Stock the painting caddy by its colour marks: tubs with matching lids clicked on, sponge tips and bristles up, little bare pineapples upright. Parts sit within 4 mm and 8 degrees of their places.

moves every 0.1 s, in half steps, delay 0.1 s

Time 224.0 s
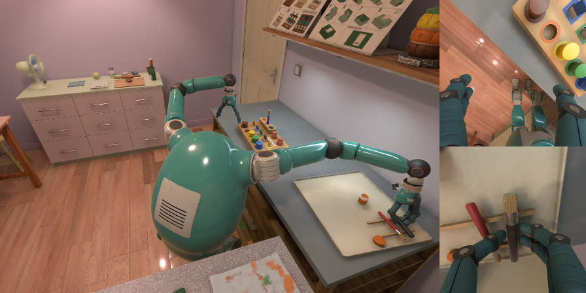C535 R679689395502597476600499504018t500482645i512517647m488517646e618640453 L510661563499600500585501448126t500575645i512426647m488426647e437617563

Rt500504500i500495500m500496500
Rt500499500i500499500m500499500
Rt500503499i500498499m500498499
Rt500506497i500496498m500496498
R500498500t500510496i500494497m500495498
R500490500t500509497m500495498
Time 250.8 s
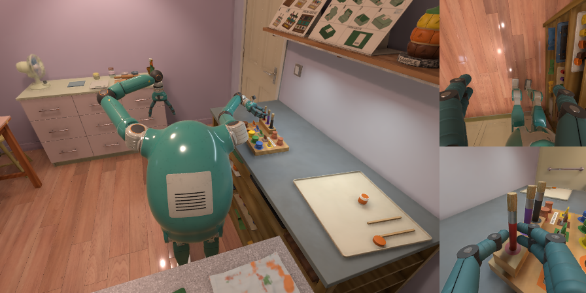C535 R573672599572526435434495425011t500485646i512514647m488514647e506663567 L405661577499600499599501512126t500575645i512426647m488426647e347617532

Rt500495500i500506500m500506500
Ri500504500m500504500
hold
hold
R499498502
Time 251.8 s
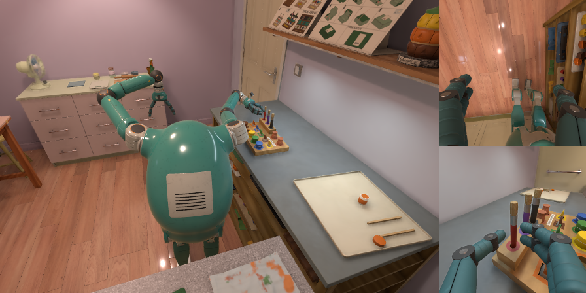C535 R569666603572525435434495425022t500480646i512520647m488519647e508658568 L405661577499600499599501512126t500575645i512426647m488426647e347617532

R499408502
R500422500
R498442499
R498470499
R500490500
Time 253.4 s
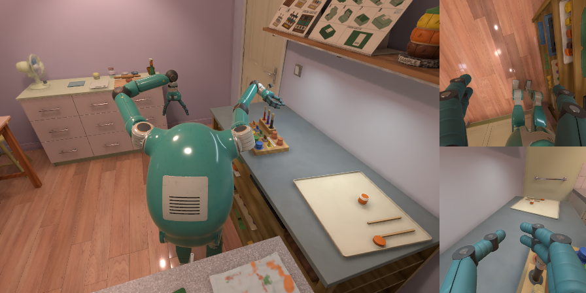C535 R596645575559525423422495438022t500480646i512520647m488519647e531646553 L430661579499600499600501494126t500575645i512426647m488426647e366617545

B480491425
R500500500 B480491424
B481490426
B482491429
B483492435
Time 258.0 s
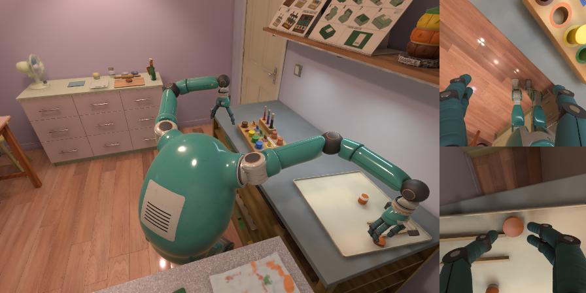C535 R648687375500600500401500485047t500467646i512531647m488531647e607624438 L501661558499600500584501446126t500575645i512426647m488426647e428617561

R500528497
R500516500
hold
Ri500501500
Rt500504500i500495500m500495500
Rt500505500m500494500
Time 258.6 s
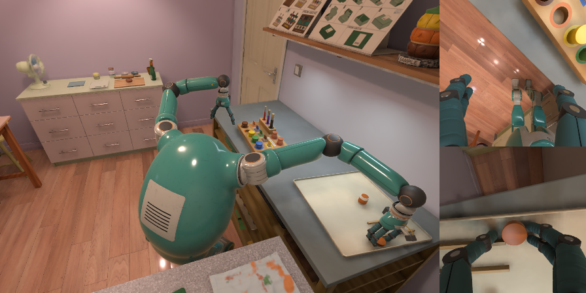C535 R648692375500600500401500485046t500467646i512531647m488531647e607626437 L500661558499600500584501446126t500575645i512426647m488426647e428617561

Rt500505500i500495500
Rt500505500i500495500m500494500
Rt500505500i500495500m500495500
Rt500501500i500499500m500498500
Rt500511497i500492498m500492498
Rt500520493i500486496m500485495
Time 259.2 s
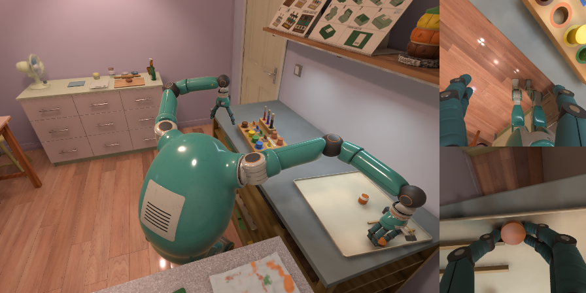C535 R648692375500600500401500485036t500473646i512526647m488525647e607626437 L500661558499600500584501446126t500575645i512426647m488426647e428617561

Rt500522491i500484495m500483494
R500492500t500521492i500483495m500482494
R500480500t500519493i500484495m500483495
R500468500t500518494
R500462500m500484495
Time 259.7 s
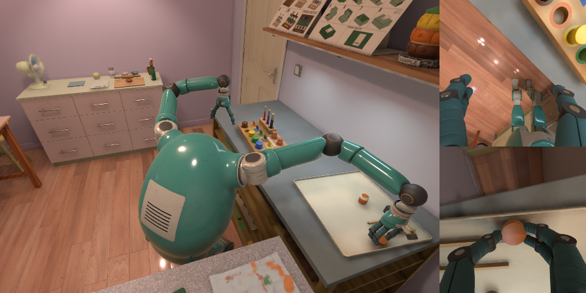C535 R649689375500600500401500485032t500475645i512525647m488524647e607625437 L501661558499600500584501446126t500575645i512426647m488426647e428617561

R500474500t500517494
hold
Ri500485496
hold
R500498500
R502484504500504500500m500485495
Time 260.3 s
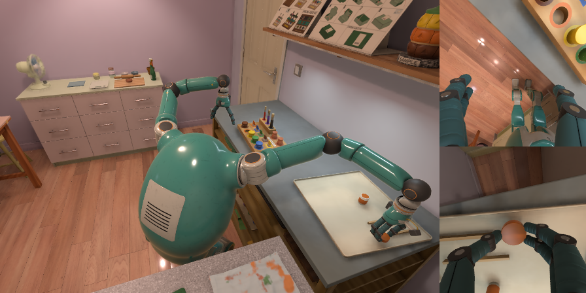C535 R648684375500600500401500485032t500475645i512525647m488524647e606623437 L501661558499600500584501446126t500575645i512426647m488426647e428617561

R504468514500510500500
R508456538500518500500
R511452561500526503500
R514458577500530503500
R515470582500534503500
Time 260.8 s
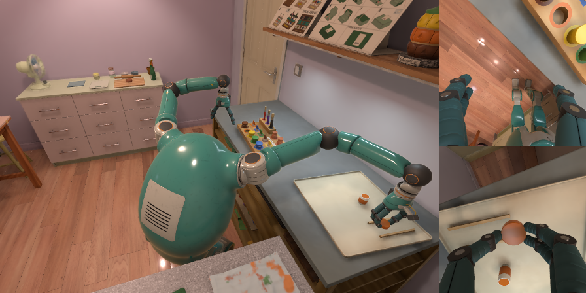C535 R651674385500600500400500501032t500475645i512525647m488524647e604620442 L501661558499600500584501446126t500575645i512426647m488426647e428617560

R515482585502534501500
R516488584502534501500
R516494584502534501500
R516500587500534503500
R516510587500532503500
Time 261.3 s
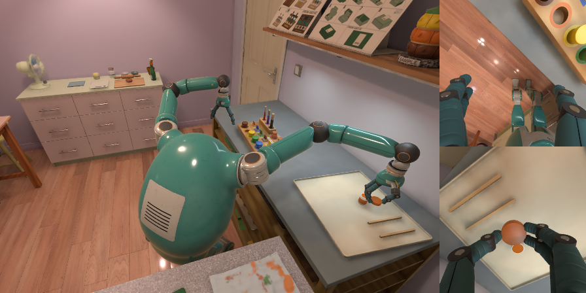C535 R655670408499600501405499533032t500475645i512525647m488524647e599620455 L501661558499600500584501446126t500575645i512426647m488426647e428617560

R515520582502530501500
R511526559500522500500
R507528532500514500500
R504518514
hold
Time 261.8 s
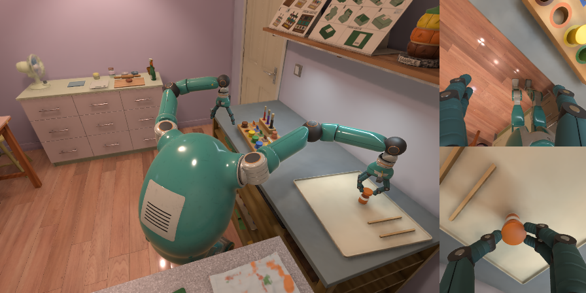C535 R658676424498600502414498551032t500475645i512525647m488524647e596625463 L501661558499600500584501446126t500575645i512426647m488426647e428617561

hold
R500512497499500502500
R500524497496500502500
R500524497496500502500
R498518499
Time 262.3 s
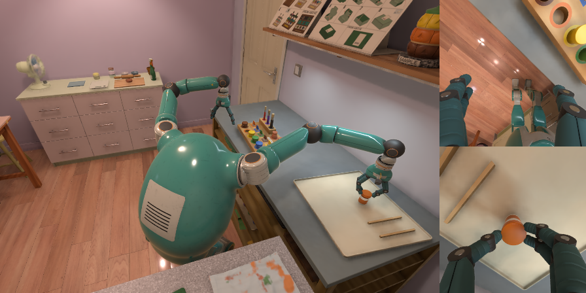C535 R658680424497600500414498551032t500475645i512525647m488524647e596627464 L501661558499600500584501446126t500575645i512426647m488426647e428617560

R500516500
R500516500
R500518500
R500520500
R500526500
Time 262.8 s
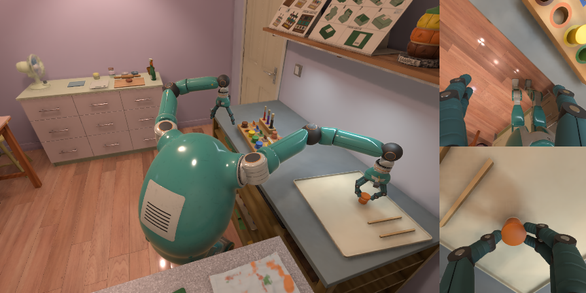C535 R658683424497600499414498552032t500475645i512525646m488524646e596630464 L500661558499600500584501446126t500575645i512426647m488426647e428617560

R500530500
R500528500t500520493i500484496m500484496
R503522500t500521493m500484496
R503512500t500522492i500484496m500483496
R501500498
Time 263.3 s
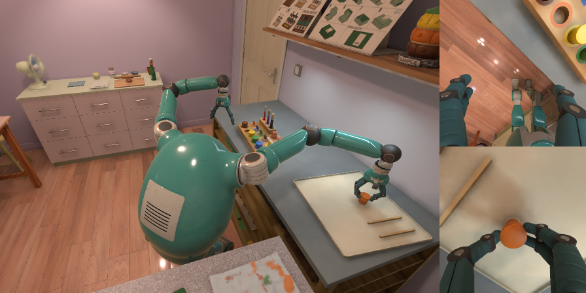C535 R658685424498600500414498551031t500475645i512524646m488523645e596631464 L500661558499600500584500446126t500575645i512426647m488426647e428617561

R500476500
R500446500
R500420500t500520493m500483495
R500414500
R501428498t500519494i500485495m500485495
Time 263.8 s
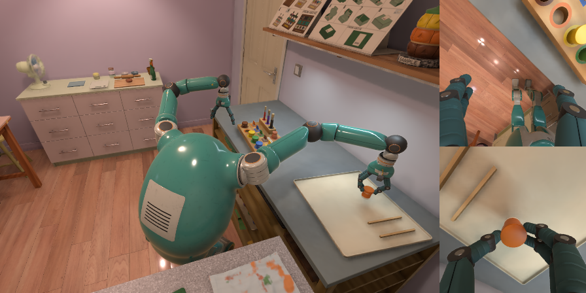C535 R658672424497600500414498552031t500475645i512524646m488523646e596625463 L500661558499600500584501446126t500575645i512426647m488426647e428617560

R501446498
R500470500t500518494i500486496
Rm500486496
Rt500517494i500487496
Rm500487496
hold
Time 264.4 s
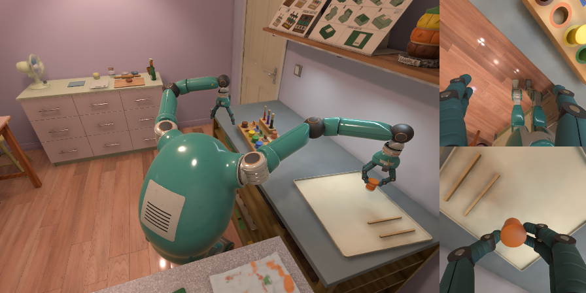C535 R658662424497600500414498552031t500475645i512524646m488523646e596619460 L501661558499600500584501446126t500575645i512426647m488426647e428617561

B499502505
B498505514
B496508525
B494511535
B492514544
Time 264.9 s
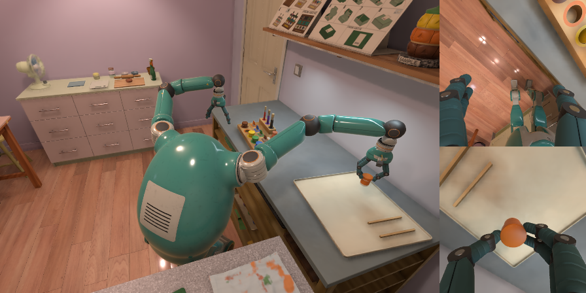C535 R656663435497600500412498547031t500475645i512524646m488523646e593619466 L491661560499600500587501450126t500575645i512426647m488426647e421617559

B490516552
B488519559
B487521566
Rt500516495 B487522571
Ri500488497 B486523575
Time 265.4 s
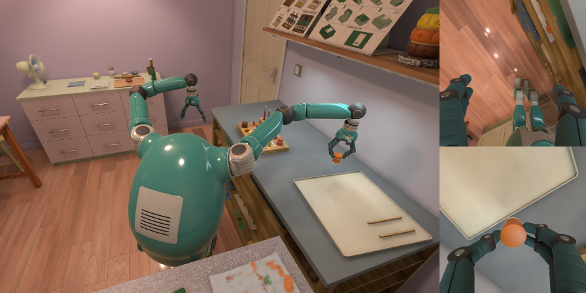C535 R639663475497600499404498526031t500475645i512524646m488523646e572619491 L451661562499600499596501470126t500575645i512426647m488426647e385617546

B485524578
B485524579
B485524578
B485524576
B486523574
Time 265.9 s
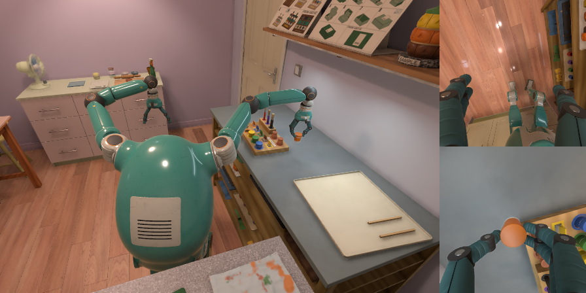C535 R603662523498600498400498497031t500475645i512524646m488523646e535619518 L398661550500600499600500500126t500575645i512426647m488426647e339617516

B487522571
B488520565
B489519558
B490516550
B492513543
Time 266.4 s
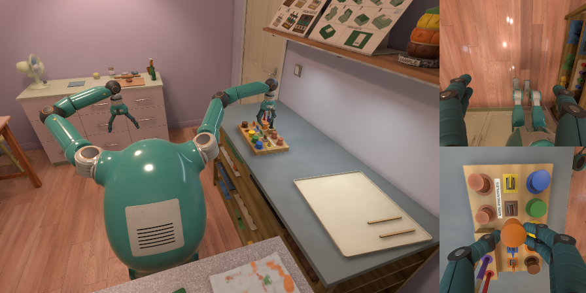C535 R563662553498600497404498472031t500475645i512524646m488523646e497619532 L357661528500600499597500525126t500575645i512426647m488426647e308617480

B494510534
B496508523
B498505513
hold
hold
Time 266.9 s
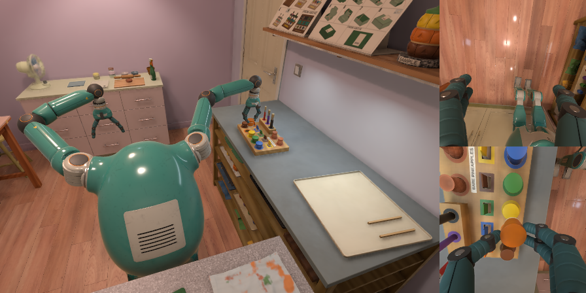C535 R545662562499600497407498463031t500475645i512524646m488523646e479619534 L343661517500600499594500534126t500575645i512426647m488426647e298617461

hold
hold
hold
hold
hold
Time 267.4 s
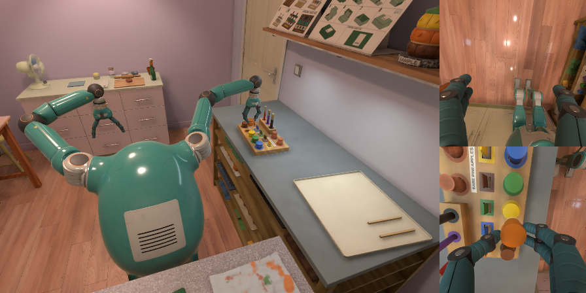C535 R546662562499600498407498463031t500475645i512524646m488523646e479619534 L344661517500600499594501534126t500575645i512426647m488426647e298617461

R498508514500496500500
R494518529500492500500
R493536543500488503500
R492550550500486503500
R495550535500488503500
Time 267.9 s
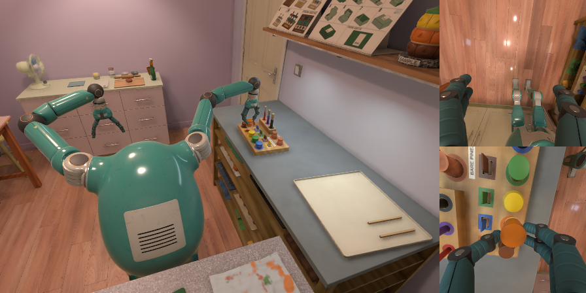C535 R545668569498600497410497456031t500475645i512524646m488523646e481621535 L344661517500600499594501534126t500575645i512426647m488426647e298617461

R497540516502492501500
R499520507
R499506502500498500500
hold
hold
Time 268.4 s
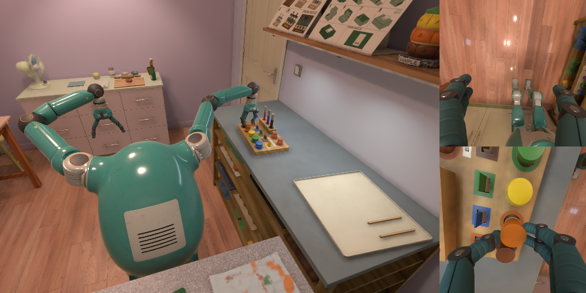C535 R544675573497600497413496452031t500475645i512524646m488523646e482626536 L344661517500600499594501534126t500575645i512426647m488426647e298617461

R501508498
R504516498
R503518500498500499500
R501518498
R500520500
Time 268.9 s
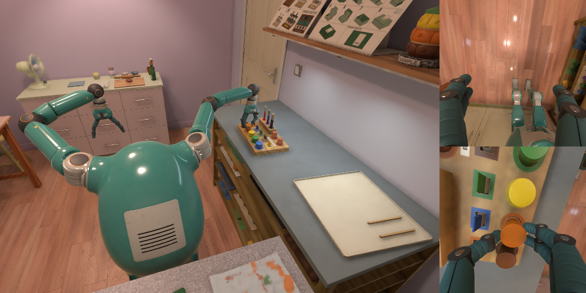C535 R545679573497600497413496452031t500475645i512524646m488523646e482627536 L344661517500600499594501534126t500575645i512426647m488426647e298617461

R500520500
hold
hold
R499500502
hold
R500500500
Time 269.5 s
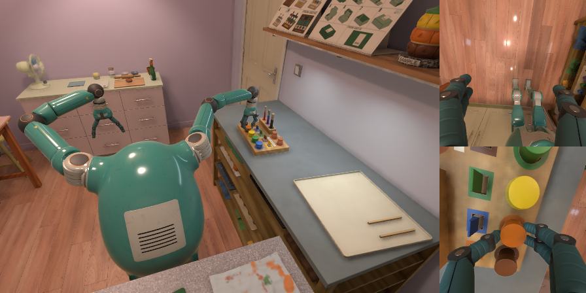C535 R545682573497600497413496452031t500475645i512524646m488523646e482629536 L344661517500600499594501534126t500575645i512426647m488426647e298617461

hold
Rt500508498i500494498m500493498
Rt500501500i500499500m500499500
Rt500499500i500502500m500502500
Rt500498500i500503500m500503500
Rt500497500i500504500m500504500
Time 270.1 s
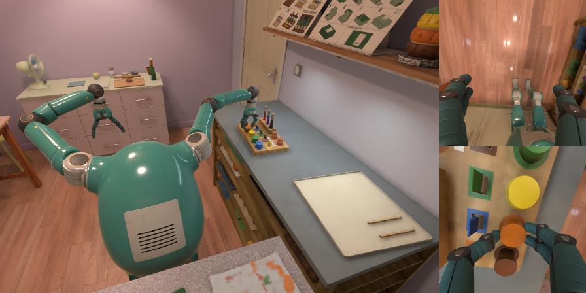C535 R545682573498600497413496452035t500473646i512526647m488525647e482629536 L344661517500600499594501534126t500575645i512426647m488426647e298617461

Rt500495500i500505500m500505500
Rt500497500i500503500
hold
hold
hold
R500490500
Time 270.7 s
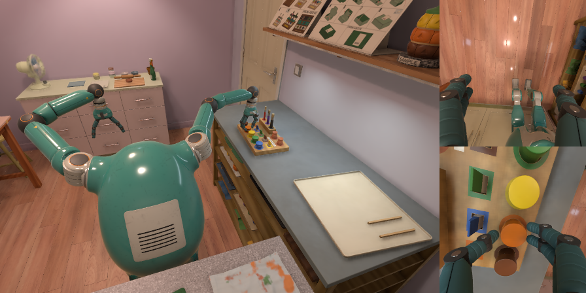C535 R545682573497600497413496452044t500469646i512530647m488530647e482629536 L344661517500600499594501534126t500575645i512426647m488426647e298617461

R500472500
R494446495t500492500i500508500m500508500
R482422485
R467414470
R452420458e442432485
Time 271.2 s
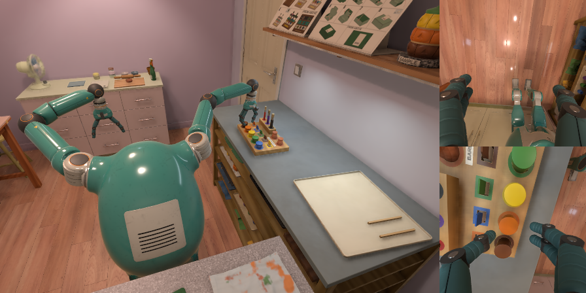C535 R542668570498600497413496452056t500463646i512536647m488536647e480623535 L344661518500600499594501534126t500575645i512426647m488426647e298617461

R440432447e426430480
R432444441e415438474
R427458434e412450471
R424470432
R423484430
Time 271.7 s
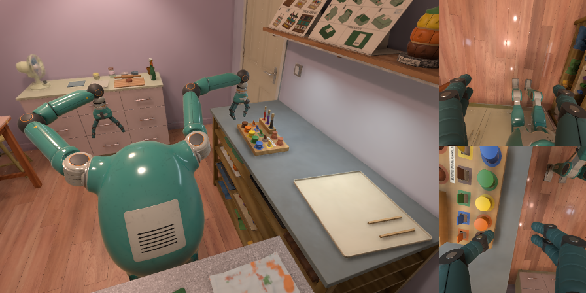C535 R524653555497600498413497452059t500461646i512538647m488538647e459607529 L344661517500600499594501534126t500575645i512426647m488426647e298617461

R423496433
R435510443
R458524463
R480524481
hold
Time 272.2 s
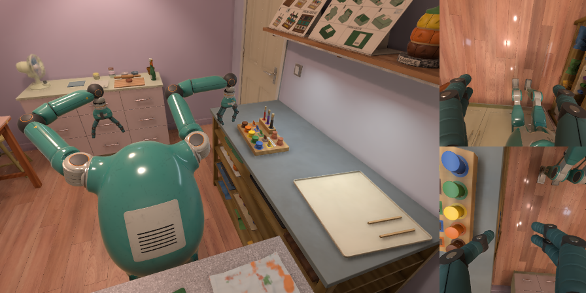C535 R508654540498600497413496452059t500461646i512538647m488538647e438606523 L344661517500600499594501534126t500575645i512426647m488426647e298617461

R500504500
hold
R500500500
hold
hold
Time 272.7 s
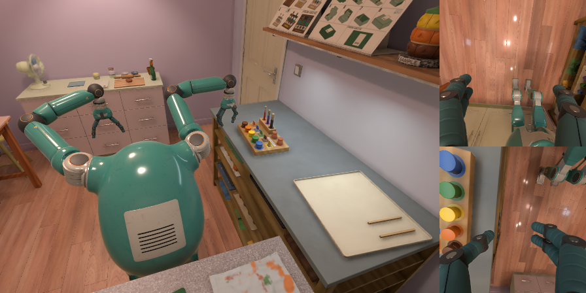C535 R508655540497600497413496452059t500461646i512538647m488538647e437607522 L344661517500600499594501534126t500575645i512426647m488426647e298617461

hold
hold
hold
hold
hold
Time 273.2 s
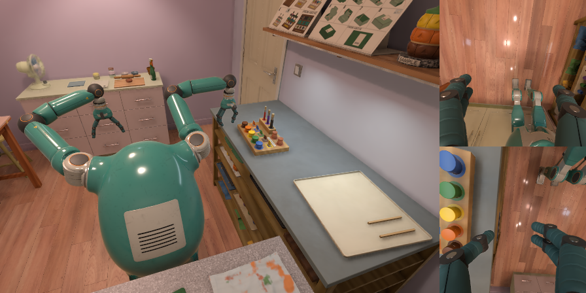C535 R508655540497600497413496452059t500461646i512538647m488538647e437607522 L344661517500600499594501534126t500575645i512426647m488426647e298617461

done
